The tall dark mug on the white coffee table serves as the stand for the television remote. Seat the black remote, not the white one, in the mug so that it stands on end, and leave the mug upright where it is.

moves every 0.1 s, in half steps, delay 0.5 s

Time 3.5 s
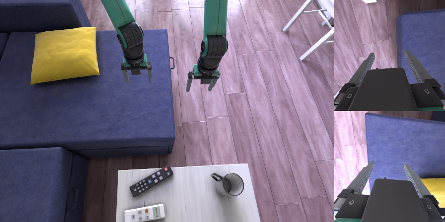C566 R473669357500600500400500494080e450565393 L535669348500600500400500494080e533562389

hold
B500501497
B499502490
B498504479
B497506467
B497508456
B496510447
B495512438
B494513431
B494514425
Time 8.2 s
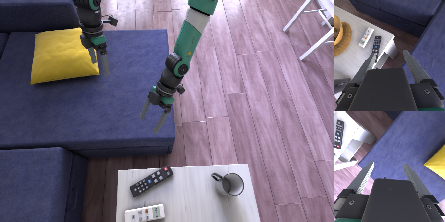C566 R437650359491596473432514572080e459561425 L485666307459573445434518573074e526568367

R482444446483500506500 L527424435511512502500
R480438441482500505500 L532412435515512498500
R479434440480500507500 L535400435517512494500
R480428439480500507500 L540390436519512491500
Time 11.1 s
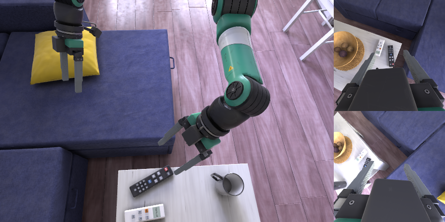C566 R427630327481579442430530564080e457568419 L502626271446579470451500587074e538573350

R500556500e500556500 L500556500e500554500
R500554500e500556500 L500554500e500554500
R500556500e500556500 L500556500e500554500
R500552500e500556500 L500554500e500554500
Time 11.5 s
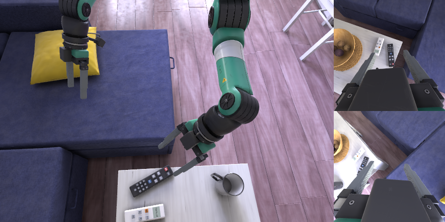C566 R427640327481579442430530564080e457577419 L502636271446579470451500587074e538582349

R500552500e501556501 L500554500e500554500
R500554500e500556500 L500554500e500554500
R500556500e500556500 L500554500e500554500
R500556500e500556500 L500554500e500554500
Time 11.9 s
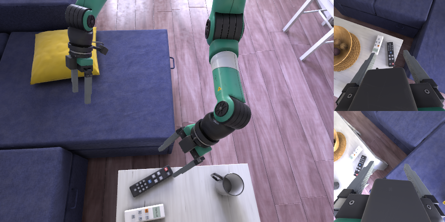C566 R427649327481579442430530564080e457586419 L502645271446579470451500587074e538591349

R500552500e500556500 L500552500e500554500
R500556500e500554500 L500556500e500554500
R500556500e500554500 L500556500e500554500
R500556500e500554500 L500556500e500554500
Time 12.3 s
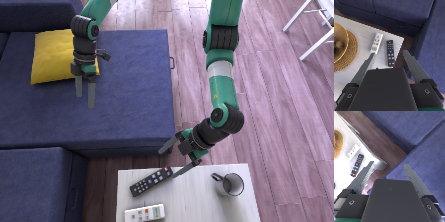C566 R427658327481579442430530564080e457595419 L502654271446579470451500587074e538600349

R500552500e500556500 L500552500e500554500
R500554500e500556500 L500554500e500554500
R500554500e500556500 L500554500e500554500
R500554500e500556500 L500554500e500554500
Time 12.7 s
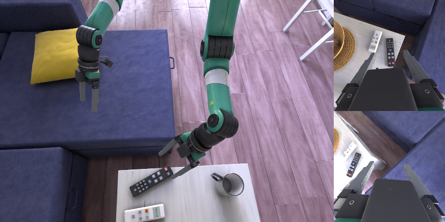C566 R427667327481579442430530564080e457604419 L502663271446579470451500587074e538609349

R500554500e500556500 L500554500e500554500
R500556500e500556500 L500556500e500554500
R500556500e500556500 L500556500e500554500
R500556500e500556500 L500556500e500554500
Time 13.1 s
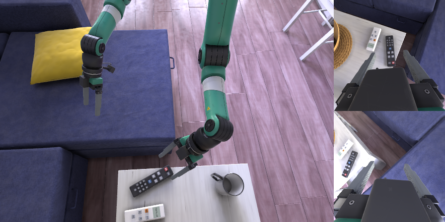C566 R427676327481579442430530564080e457613419 L502672271446579470451500587074e538618349

R500554500e500556500 L500554500e500554500
R500552500e500556500 L500552500e500554500
R500554500e500554500 L500554500e500554500
R500554500e500554500 L500554500e500554500
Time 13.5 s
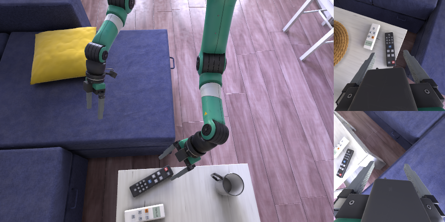C566 R427685327481579442430530564080e457622419 L502681271446579470451500587074e538627349

R500554500e500554500 L500554500e500554500
R500554500e500554500 L500554500e500554500
R500554500e500554500 L500554500e500554500
R500554500e500554500 L500554500e500554500
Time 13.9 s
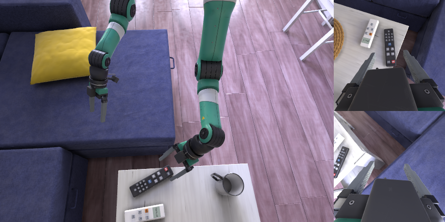C566 R427693327481579442430530564080e457631419 L502690271446579470451500587074e538636349

R500550500e501556501 L500550500e500554500
R500546500e500556503 L500546500e500554500
R500538500e500554503 L500538500e500552500
R500530500e501542501 L500530500e500540500
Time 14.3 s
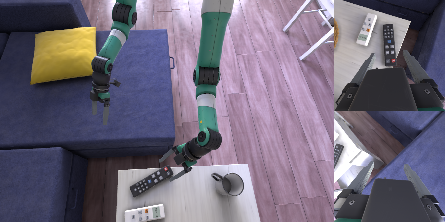C566 R427702327481579442430530564080e457640419 L502699271446579470451500587074e538645349

R500522500e501528501 L500522500e500526500
hold
hold
hold
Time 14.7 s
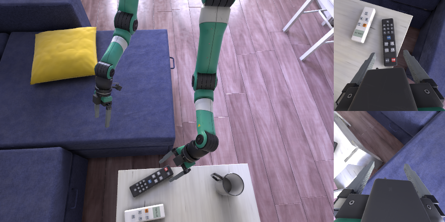C566 R427711327481579442430530564080e457649419 L502707271446579470451500587074e538654349

L500502500
hold
hold
L494518497
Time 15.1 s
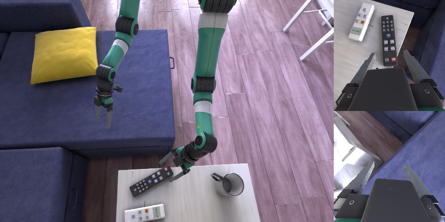C566 R427714327481579442430530564080e457654419 L502711271446579470451500587074e538659350

L490534496
L485554492
L483564492
L485556492
L488542495
hold
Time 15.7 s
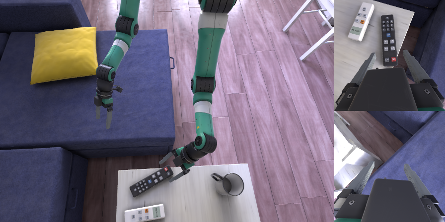C566 R427714327481579442430530564080e457654419 L502712271446579470451500587074e538659349

L499510499
hold
L501500499500500500460
L500500500500500500460
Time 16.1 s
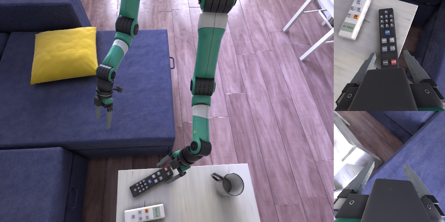C566 R427714327481579442430530564080e457654419 L499721269446579470451500587074e537657346

L500500500500500500460
L500500500500500500460
L500502500500500500490
L500502500500500500490
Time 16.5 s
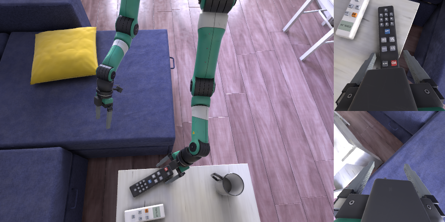C566 R427714327481579442430530564080e457654419 L498723269446579470451500587074e536656345

L500502500500500500490
hold
hold
hold
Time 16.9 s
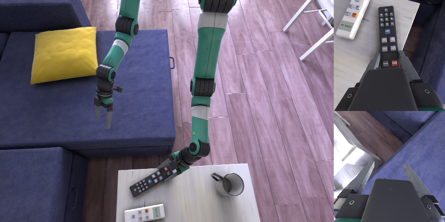C566 R427714327481579442430530564080e457654419 L498723269446579470451500587049e536656345

hold
L503484500
L504464498499502499500
L514432497487508494500
L525412493478516488500
L541400491469520483500
L552396491465522482500
L565396489462524479500
L574398487461524478500
L584400485462524476500
